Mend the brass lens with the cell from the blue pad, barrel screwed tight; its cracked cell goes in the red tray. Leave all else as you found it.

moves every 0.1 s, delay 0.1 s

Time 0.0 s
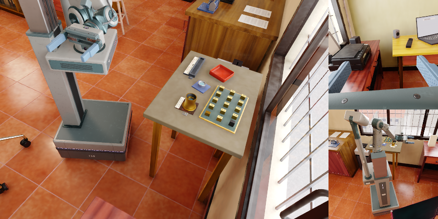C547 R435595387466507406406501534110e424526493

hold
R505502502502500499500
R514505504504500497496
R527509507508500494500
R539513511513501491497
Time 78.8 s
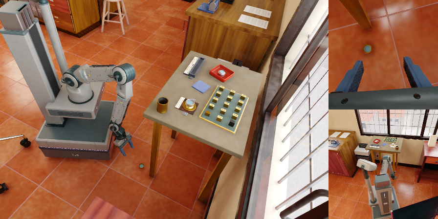C547 R471816439536590477445501416067e463676470

R523546513499492499500
R519545511500494499500
R516544508500495500500
R515544506499496500500
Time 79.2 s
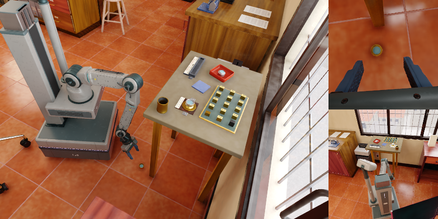C547 R480836445539590481454501411067e473697478

R512543504e504543502
R510541502500498499500
R508539500
R507539499
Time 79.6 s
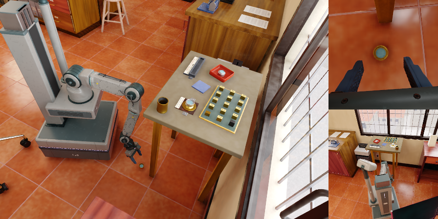C547 R485854447541590482458501409067e475716479

R506534499
R504527499
R503517499
hold
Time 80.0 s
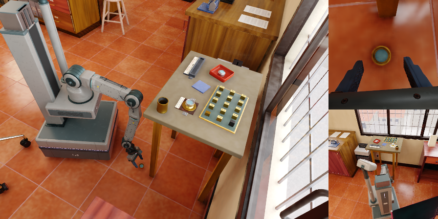C547 R487868446541590482458501409067e474730480

hold
hold
hold
R503508499
R507517499e496515498
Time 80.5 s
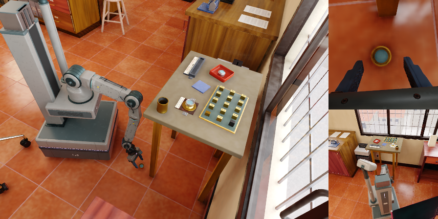C547 R487869446541590482458501409067e474732480

R508521499e495518498
R508518498e495517498
R505511499e497511499
R502504500e499503500
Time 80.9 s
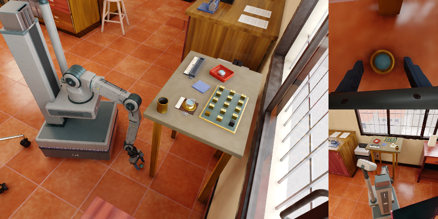C547 R490876446541590482458501409067e472739479

Re500500501
R500500500500500500460
R500500500500500500460
R500500500500500500460
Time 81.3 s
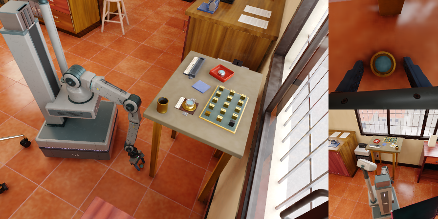C547 R491877446541589482458501409065e472740479

R500500500500500500460
hold
hold
R500494500
R499486501
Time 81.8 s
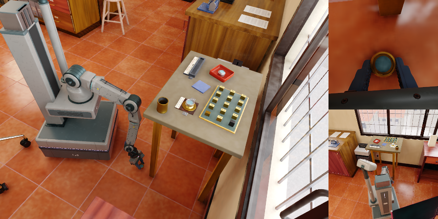C547 R491877446541590482458501409040e472740479

R496474501
R493464501e507465500
R490455501e506457498
R489450502e505451500
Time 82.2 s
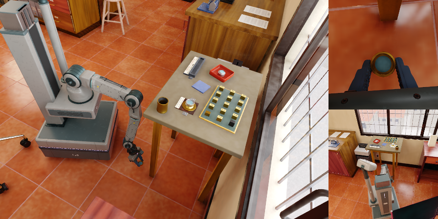C547 R489865446541589482458501409040e474730480

R487448501500501501500
R486448500e499450500
R485449497500502500500e495450496
R483450495500504500500e492450496
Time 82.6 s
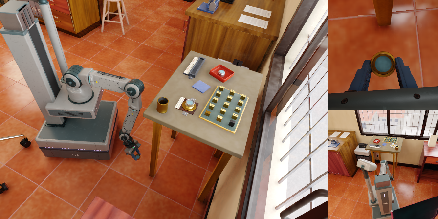C547 R483842446540590481457500410040e475709480

R481450492501505501500e488450495
R480451489501506501500e484450492
R479453487500507500500e481451491
R478453486500508500500
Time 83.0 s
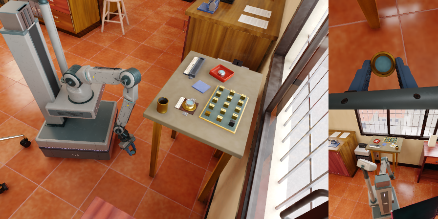C547 R475821442538590479450501413040e470687478

R476453485501509501500
R476454484501509501500
R477455484500509500500
R477454484500509500500
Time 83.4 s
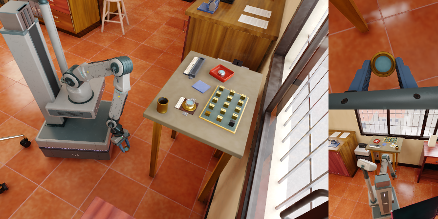C547 R465801435534590474439501421040e459667474

R477454484500509500500
R476454484500508500500e453455500
R477454484500508500500e449457502
R477454484500509500500e446459506
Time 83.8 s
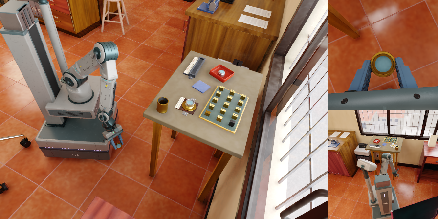C547 R455781428531590470430501429040e442647474

R477454484500509500500
R477456485500508500500
R483466488500506500500
R489478492499505500500
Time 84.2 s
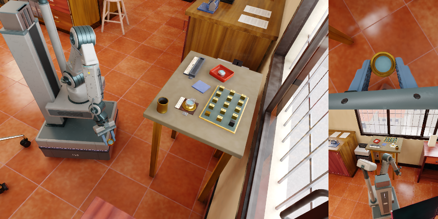C547 R445762421527590466421501438040e418631476

R492484494500504500500
R493485495500503500500
R492484494500503499500
R493485495500502499500
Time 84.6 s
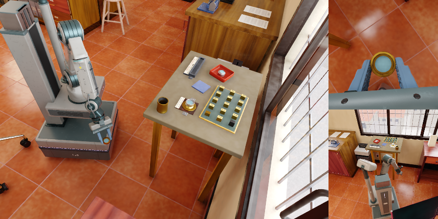C547 R442755418525590465418500442040e405626477

R492485494500503500500
R494488496500502500500
hold
hold
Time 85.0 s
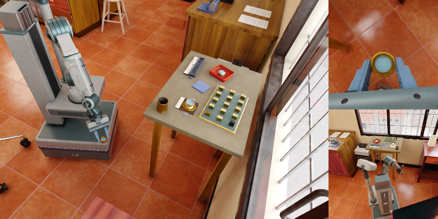C547 R439749416524590463416500445040e393624477

R501500500
hold
hold
hold
R500497500
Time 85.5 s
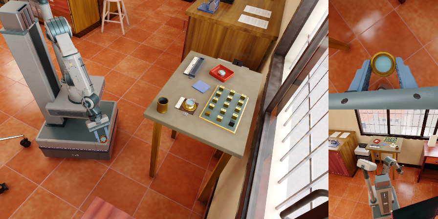C547 R439749416525590464416501445040e392624477

R500494500e501493501
R500490500e503488500
R500487500e502485500
R499483500e500483500
